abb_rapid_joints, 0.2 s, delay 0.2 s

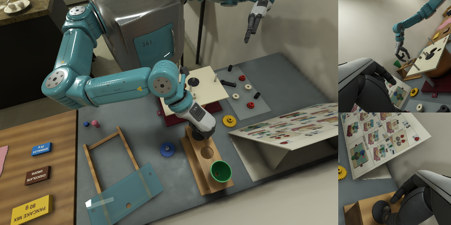R joints 96 30 -78 90 65 -71 39, 610 -94 146, 0 0 -100, 93 37 0, 11, tips 15 29 124, 16 66 125, 6 44 74. L joints -4 62 35 126 113 -63 -33, 404 293 192, 29 -41 -87, -50 71 -50, 44, tips 15 -5 125, 15 -84 126, 6 -44 74. Torso joints 262. Base. Camera 741 -244 603, -46 20 -87, 52 85 -8
T_ROB_R: MoveAbsJ [96.3,30.1,-77.7,89.7,64.9,-71.2,38.8], vmax, fine, tool0;
T_ROB_R: g_MoveTo 11.3;
T_ROB_R: Set_thumb [15.2,28.5,123.9];
T_ROB_R: Set_index [15.7,65.9,124.9];
T_ROB_R: Set_middle [6.3,43.8,73.9];
T_ROB_L: MoveAbsJ [-4.4,62.2,35.2,126.0,113.1,-62.8,-33.0], vmax, fine, tool0;
T_ROB_L: g_MoveTo 43.8;
T_ROB_L: Set_thumb [15.1,-5.1,124.8];
T_ROB_L: Set_index [15.4,-84.0,125.7];
T_ROB_L: Set_middle [6.3,-43.6,74.2];
Set_torso [261.8];
Set_base [0.0,0.0,0.0];

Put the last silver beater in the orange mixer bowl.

T_ROB_R: MoveAbsJ [96.0,30.4,-79.6,90.0,64.1,-69.5,40.3], vmax, fine, tool0;
T_ROB_R: g_MoveTo 11.0;
T_ROB_R: Set_thumb [15.3,28.4,123.9];
T_ROB_R: Set_index [15.6,65.7,124.9];
T_ROB_R: Set_middle [6.3,43.0,73.3];
T_ROB_L: g_MoveTo 22.9;
T_ROB_L: Set_thumb [15.0,-20.2,124.9];
T_ROB_L: Set_index [15.4,-70.4,125.8];
T_ROB_L: Set_middle [6.3,-43.6,74.1];
Set_base [-0.2,0.1,0.0];
